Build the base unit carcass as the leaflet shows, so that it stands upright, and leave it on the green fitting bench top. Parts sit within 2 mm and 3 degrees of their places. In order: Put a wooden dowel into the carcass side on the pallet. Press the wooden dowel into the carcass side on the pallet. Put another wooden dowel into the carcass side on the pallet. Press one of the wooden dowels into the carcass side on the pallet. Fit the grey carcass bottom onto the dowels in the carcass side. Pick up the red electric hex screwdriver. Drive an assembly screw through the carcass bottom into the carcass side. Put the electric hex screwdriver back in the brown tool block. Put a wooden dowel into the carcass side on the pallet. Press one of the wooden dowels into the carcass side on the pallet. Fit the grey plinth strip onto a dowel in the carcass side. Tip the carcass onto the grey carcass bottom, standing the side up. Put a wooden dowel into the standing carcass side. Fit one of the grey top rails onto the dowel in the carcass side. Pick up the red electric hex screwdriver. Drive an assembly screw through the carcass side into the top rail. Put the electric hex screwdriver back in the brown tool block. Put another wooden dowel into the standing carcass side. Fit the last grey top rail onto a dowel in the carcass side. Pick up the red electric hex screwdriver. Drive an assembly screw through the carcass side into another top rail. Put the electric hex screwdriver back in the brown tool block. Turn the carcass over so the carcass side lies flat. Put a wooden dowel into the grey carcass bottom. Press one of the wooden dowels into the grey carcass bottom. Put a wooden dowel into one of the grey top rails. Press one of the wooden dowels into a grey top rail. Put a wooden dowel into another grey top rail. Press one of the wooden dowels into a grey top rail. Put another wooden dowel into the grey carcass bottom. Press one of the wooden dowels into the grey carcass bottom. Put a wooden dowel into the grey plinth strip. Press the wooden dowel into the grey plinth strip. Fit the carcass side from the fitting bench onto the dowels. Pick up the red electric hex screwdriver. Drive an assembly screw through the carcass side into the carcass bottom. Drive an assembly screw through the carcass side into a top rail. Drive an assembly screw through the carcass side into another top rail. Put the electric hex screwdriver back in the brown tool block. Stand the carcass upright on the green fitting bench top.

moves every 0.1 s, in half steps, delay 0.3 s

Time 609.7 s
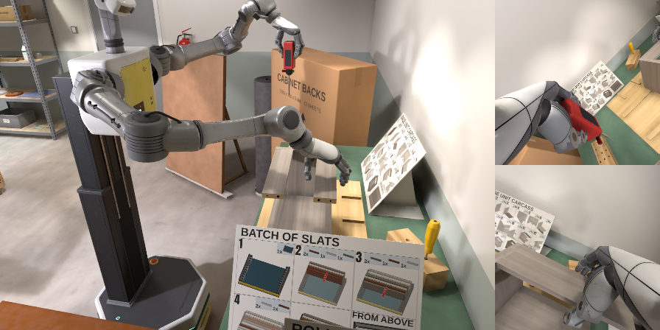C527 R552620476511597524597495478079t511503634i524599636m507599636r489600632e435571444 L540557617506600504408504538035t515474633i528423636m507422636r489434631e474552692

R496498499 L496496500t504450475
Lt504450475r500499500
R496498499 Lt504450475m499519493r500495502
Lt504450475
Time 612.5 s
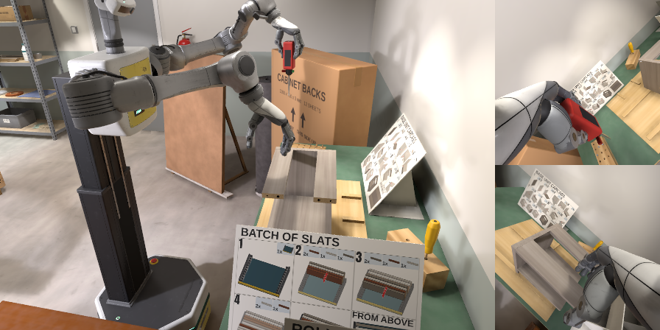C527 R509594476483598504598517496079t511503634i524599636m507598636r489600632e413546431 L540557617506600504408504538035t515474633i528423636m508422636r489433631e476552692

Lt502450475 B532507449
Lt502450475r500500501 B537508440
Lt502450475r500498501 B541508433
Lt502450475r500496501 B543508429
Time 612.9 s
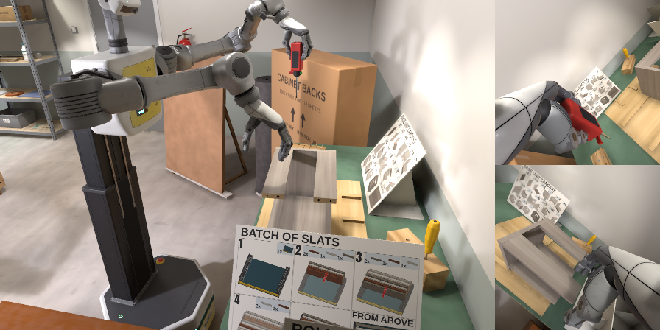C527 R506594462483598506598517486079t511503634i524599636m507598636r489600632e406546427 L551557599507600504412504547035t515474633i528423636m508422636r489436630e499552677

Lt502450475r500496501 B545509426
Lt502450475r500499500 B545509426
Lt502450475r500504499 B543509429
Lt502450475 B541508433
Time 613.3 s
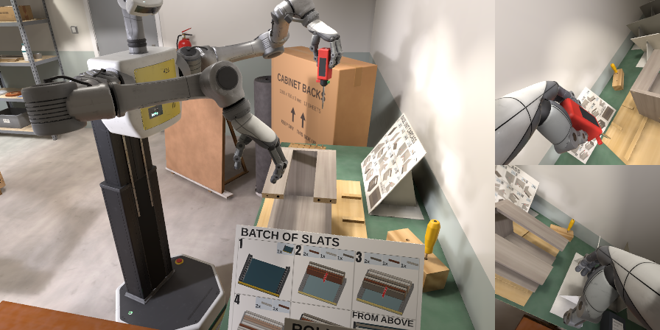C527 R498594434485598509592517466079t511503634i524599636m507598636r489600632e391546420 L571557559507600503424504565035t515474633i528423636m508422636r489433631e536552645

Lt502450475r500502499 B537507440
Lt502450475r500496501 B531506450
Lt502450475 B524506460
Lt502450475r500499500 B516504472
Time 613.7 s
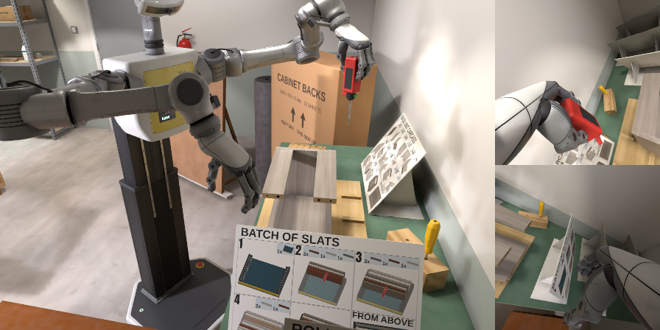C527 R483594407487598512583517447079t511503634i524599636m507598636r489600632e376546417 L581557514508600501439504579035t515474633i528423636m508422636r489436630e564552608

L496494509498500499500t502450475r500505499 B509502485
Lt502450475r500506498
Lt502450475r500502499
Lt502450475r500494502
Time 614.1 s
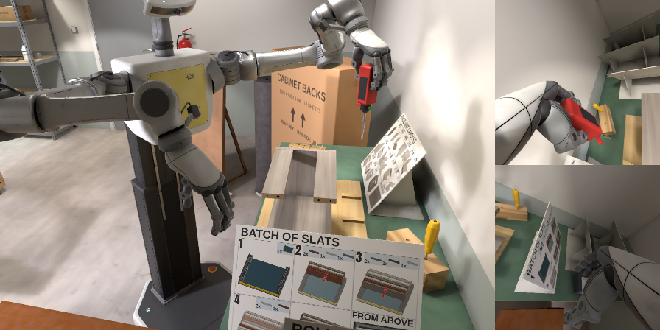C527 R473594395489598514577517439079t511503634i524599636m507598636r489600632e368546417 L581557491508600500448504585035t515474633i528423636m508422636r489433630e574552590

Lt502450475
Lt502450475r500499501
Lt502450475r500503499
Lt501450475
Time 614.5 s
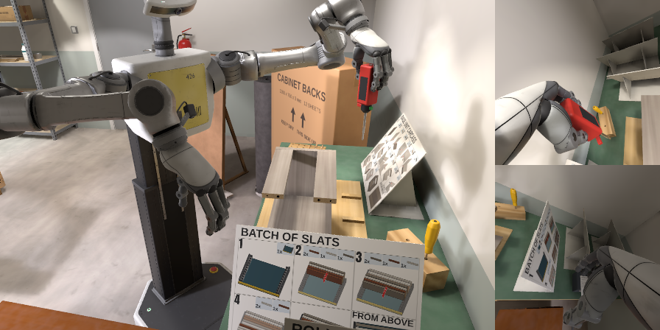C527 R472594396489598513577517438079t511503634i524599636m507598636r489600632e369546417 L581557491508600500448504586035t515474633i528423636m508422636r489433631e574552590

Lt501450475r500498500
Lt501450475
Lt501450475r500499500
L504508495500492500500t501450475r500505498
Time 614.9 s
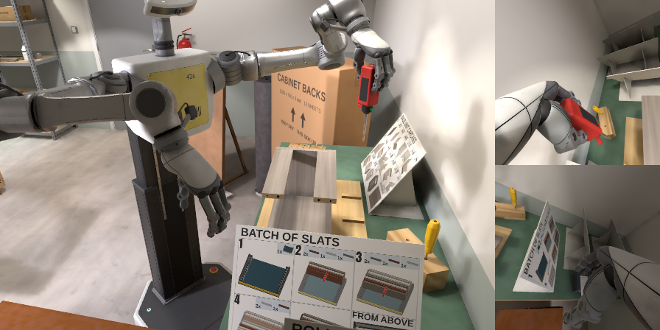C527 R472594395489598514577517438079t511503634i524599636m507598636r489600632e369546417 L581557491508600500448504586035t515474633i528423636m508422636r489435630e574552590

L517530483500480500500t501450475r500506498
L529552470500468500500t501450475r500504499
L537568461500458500500t501450475r500498501
L542576458501452498500t501450475r500494502
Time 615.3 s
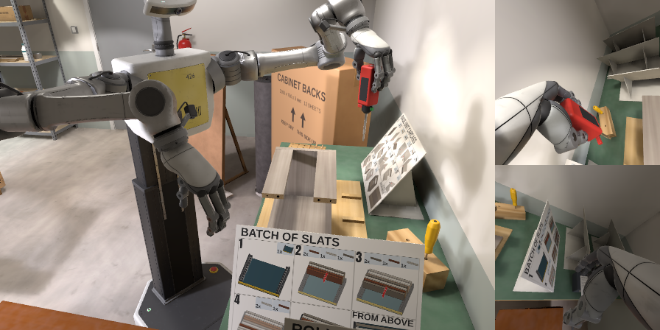C527 R472594396489598513577517438079t511503634i524599636m507598636r489600632e369546417 L582559490508600500445504583035t515474633i528423636m508422636r489435630e574554588

L543578456501452498500t501450475r500494502
L541578456501452498500t501450475r500499500
L542580458501450498500t501450475r500505499
L542580458499450497500t501450475r500506498
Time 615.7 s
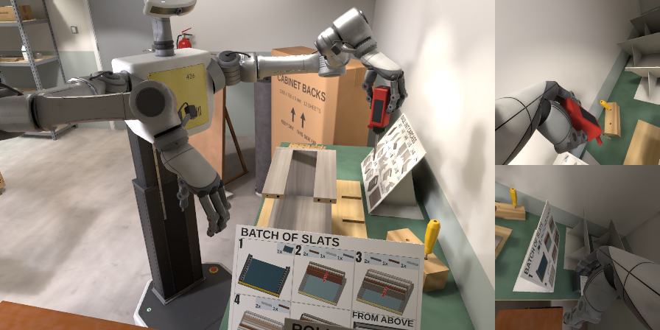C527 R472594395488598513577517438079t511503634i524599636m507598636r489600632e369546417 L592575481507600503421503561035t515474633i528423636m508422636r489433630e574562576

L543580456499450497500t501450476m499519494r500502500
L543578456501450498500t501450476r500494502e469530415
L543578456501450498500t501450475r500494502e461526408
L540574462499454497500t501450475e456526408
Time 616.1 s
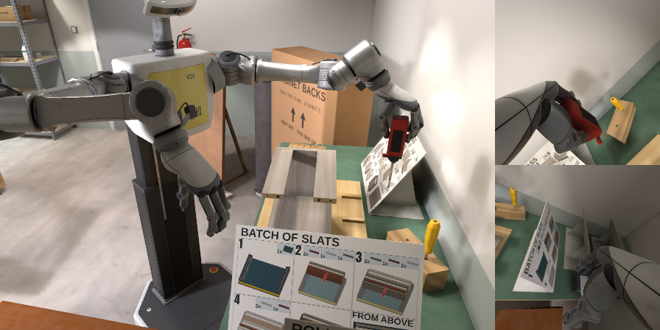C527 R472594395489598513577517438079t511503634i524599636m507598636r489600632e369546417 L601593471505600506404503528035t515474633i528423636m508422636r489437629e570570560

L534570468500462496500t501450475r500501499e454522414
L523560479500472496500t501450475r500504499
L513548490499484497500t501450475r500505498
L505540498499494497500t501450475r500503499
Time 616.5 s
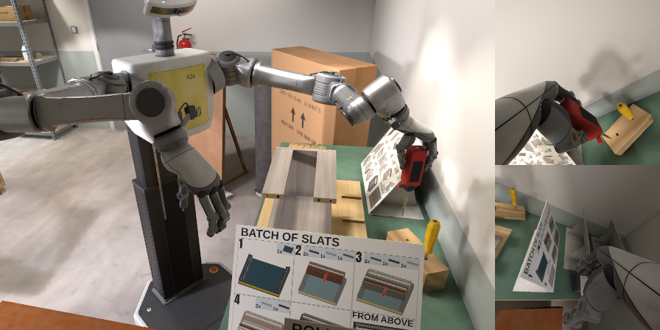C527 R472594395489598513577517438079t511503634i524599636m507598636r489600632e369546417 L611611462501600508400502492035t515474633i529423636m509422636r489431631e562575541

L500536504499498497500t501450475r500497501
L498526506t501450475r500497501
L499510504t501450475m497519493
Lt501450475r500501500
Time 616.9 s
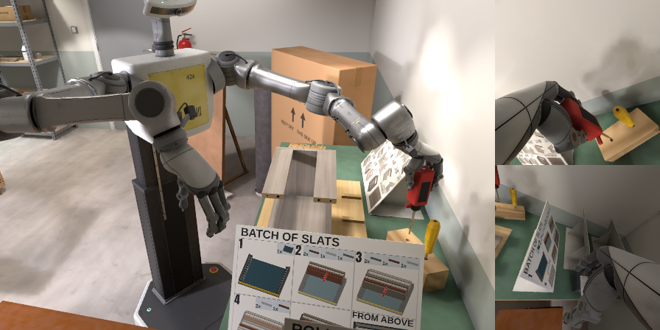C527 R472594395489598513577517438079t511503634i524599636m507598636r489600632e369546417 L614623459502600509402503482035t515474633i529423636m509422636r489436630e558580536

Lt501450475r500503499
Lt501450475r500502499
Lt501450475r500498500
Lt501450475r500498501
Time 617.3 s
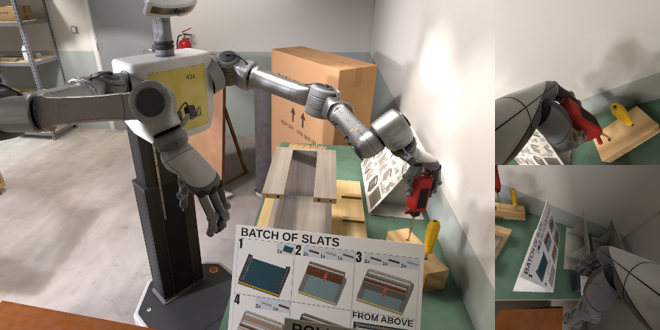C527 R472594395489598514577517438079t511503634i524599636m507598636r489600632e369546417 L614626459502600508402504482035t515474633i528423636m508422636r489433631e558581536

L500496506t501450475r500501500
Lt501450475r500504499
Lt501450475r500501500
Lt501450475r500496501
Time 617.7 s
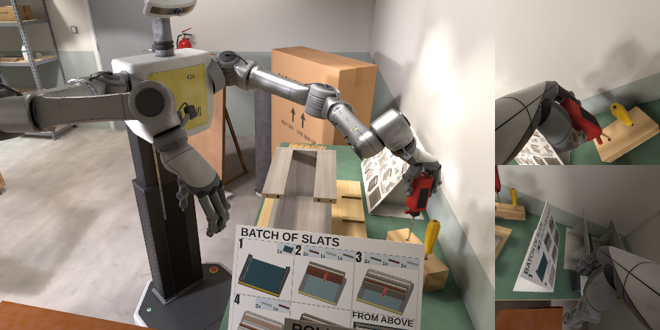C527 R472594395489598514577517438079t511503634i524599636m507598636r489600632e369546417 L614625459502600508402504482035t515474633i528423636m508422636r489433631e558581536

Lt501450475
Lt501450475
L500498506t501450475r500504499
L500502511501500498500t501450475r500507498
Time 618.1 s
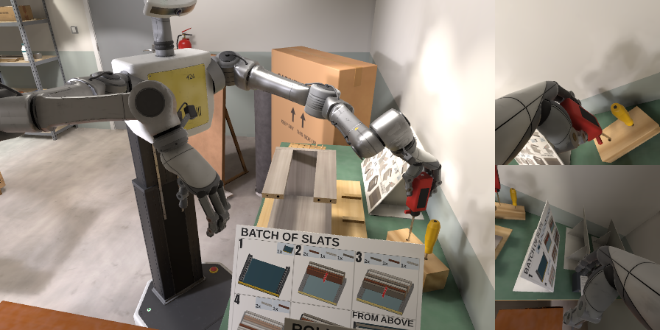C527 R472594395489598514577517438079t511503634i524599636m507598636r489600632e369546417 L614625459502600508402504482035t515474633i528423636m508422636r489432631e558581536

L502504511t500450475r500505499
L501504509t500450475r500496501
L500504506t500450475r500493502
L498504506t500450475
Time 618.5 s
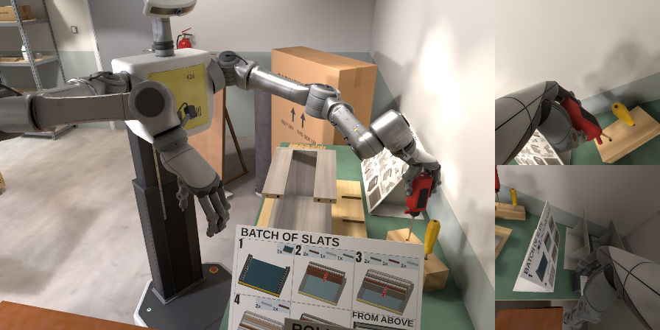C527 R472594395489598514577517438079t511503634i524599636m507598636r489600632e369546417 L615627460503600509402505482035t515474633i528423636m508422636r489437630e558582537

L498506506t500450475r500502499
L499506504t500450475r500506498
L497506503t500450475r500506498
L497506503t500450475r500501500
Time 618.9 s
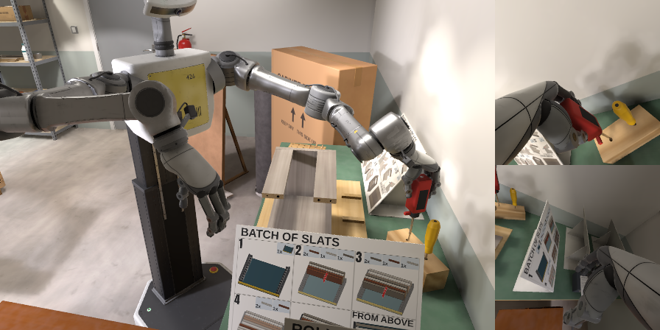C527 R472594395489598514577517438079t511503634i524599636m507598636r489600632e369546417 L615628461503600509402505482035t515474633i528423636m508422636r489431631e558583538

L499496504t500450475r500496501
Lt500450476r500494502
Lt500450475r500497501
Lt500450475r500504499
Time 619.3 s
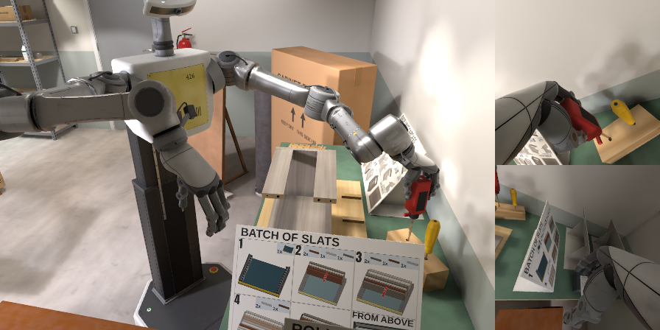C527 R472594395489598513577517438079t511503634i524599636m507598636r489600632e369546417 L614629461503600509402505482035t515474633i528423636m508422636r489435630e558583538

Lt500450475
Lt500450475r500502499
Lt500450475r500495501
L499488504t500450475
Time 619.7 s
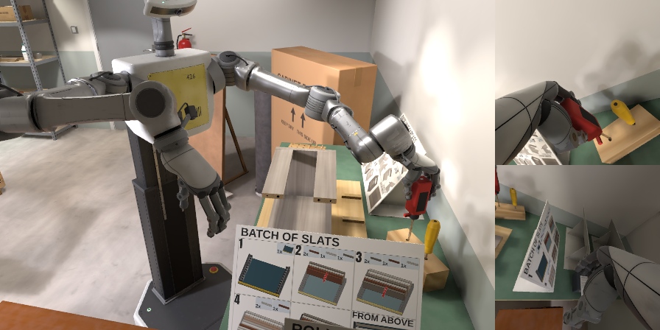C527 R472594395489598514577517438079t511503634i524599636m507598636r489600632e369546417 L615629461503600509402504482035t515474633i528423636m508422636r489436630e558583538

L497476503t500450475r500501500
L497474503t500450475r500506498
L496486505502500501500t500450475
Lt500450476r500499500
